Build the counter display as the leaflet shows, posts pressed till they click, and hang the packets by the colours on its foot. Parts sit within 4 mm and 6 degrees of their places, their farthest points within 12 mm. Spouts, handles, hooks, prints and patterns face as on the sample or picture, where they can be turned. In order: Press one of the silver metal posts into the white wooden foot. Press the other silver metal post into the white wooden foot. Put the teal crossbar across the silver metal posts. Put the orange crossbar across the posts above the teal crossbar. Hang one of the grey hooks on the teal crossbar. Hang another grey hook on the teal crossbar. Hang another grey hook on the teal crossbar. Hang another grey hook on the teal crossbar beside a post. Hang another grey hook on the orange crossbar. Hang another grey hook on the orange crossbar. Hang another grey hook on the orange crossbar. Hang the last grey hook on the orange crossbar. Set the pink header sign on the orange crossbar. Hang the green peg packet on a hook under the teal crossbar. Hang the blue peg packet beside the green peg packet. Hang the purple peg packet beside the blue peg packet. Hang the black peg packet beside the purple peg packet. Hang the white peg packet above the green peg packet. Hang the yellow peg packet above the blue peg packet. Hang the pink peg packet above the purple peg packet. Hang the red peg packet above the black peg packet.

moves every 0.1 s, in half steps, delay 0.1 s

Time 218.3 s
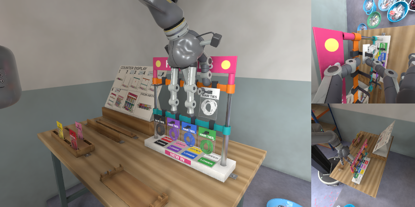C514 R538517386549580535444559442013t500481676i530624658m500517678r470624657e510426270

R475480475i500501499e483486474
R461484459e477486461
R440494466498500502500e483482478
R416506496493500505500e499482522
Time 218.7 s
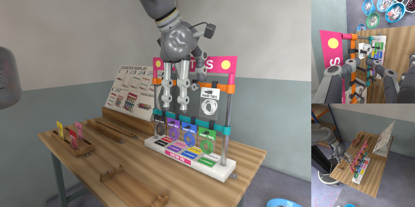C514 R529514379548580534444559442013t500481676i530624657m500517678r470625657e506423264

R404516526491500509500e514484564
R402522540489500511500e522488587
R402522542489498511500e520492599
R404520545489498511500e518498603
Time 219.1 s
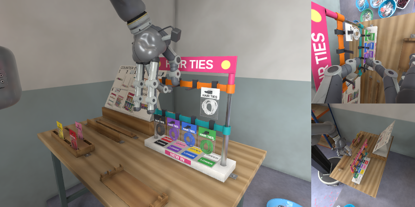C514 R507518386543586529440550438013t500481676i530625657m500517678r470625657e510420281

R404520547491500511500e513504606
R404522545491500511500e509508608
R404522543489500511500e505512607
R404520543489500511500e499518607
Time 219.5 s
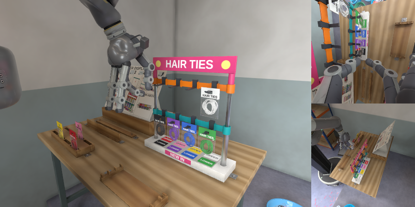C514 R486523396536591522437541434013t500481676i530625657m500517678r470625657e512422305

R404520545491498511500e491520606
R406520545491498511500e487522603
R406522545491500511500e481528604
R404522545491500511500e476530600
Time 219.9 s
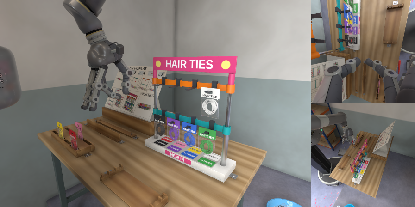C514 R465528405529595515434531431013t500481676i530625657m500517678r470625657e509426329

R404522545491500511500e470532597
R404520545491498511500e466534593
R404520543491498511500e461536588
R406522543491500511500e458538583
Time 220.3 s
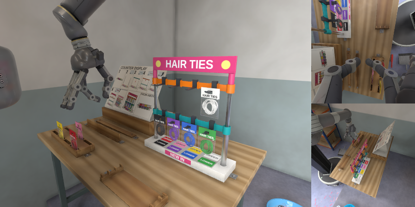C514 R443532415521597507433520429013t500481676i530625657m500517678r470625657e500434350

R406522543491500511500e452538579
R404522545491498511500e448542576
R404520545491498511500e445538570
R406520545493500511500e442538565
